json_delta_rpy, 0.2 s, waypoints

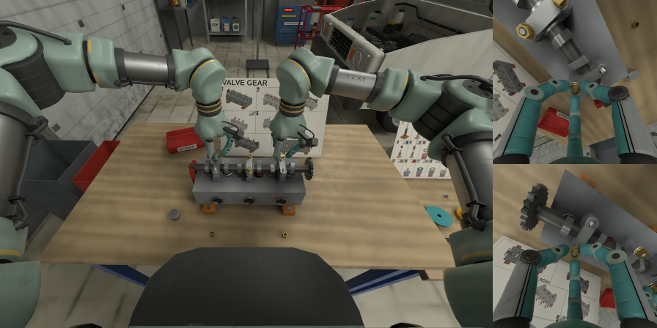R 505 -110 1017, 0 0 -100, 4 100 0, 21, tips 0 -18 147, 16 9 147, -16 9 147. L 509 89 1016, 0 0 -100, -99 12 0, 20, tips 0 18 147, 16 -9 147, -15 -9 147. Base. Head 0 48. Camera 106 0 1417, 67 0 -75, 0 -100 0

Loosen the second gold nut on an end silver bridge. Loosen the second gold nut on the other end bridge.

{"right": {"position": {"x": -0.7, "y": -0.1, "z": -0.3}, "rotation": {"roll": 0.0, "pitch": 0.2, "yaw": -3.8}, "thumb": {"thumb_x": 0.0, "thumb_y": -0.9, "thumb_z": 0.5}, "index": {"index_x": 0.3, "index_y": 0.1, "index_z": 0.1}, "middle": {"middle_x": -0.1, "middle_y": -0.3, "middle_z": -0.1}}, "left": {"position": {"x": -0.6, "y": 0.8, "z": 0.7}, "rotation": {"roll": 0.0, "pitch": 0.1, "yaw": -4.0}, "thumb": {"thumb_x": 0.0, "thumb_y": 0.4, "thumb_z": 0.1}, "index": {"index_x": 0.1, "index_y": -0.1, "index_z": 0.0}, "middle": {"middle_x": -0.2, "middle_y": 0.6, "middle_z": 0.0}}, "base": {"forward": 0.1, "left": 0.0, "turn_left": 0.0}, "head": {"pan": -0.1, "tilt": -0.1}}
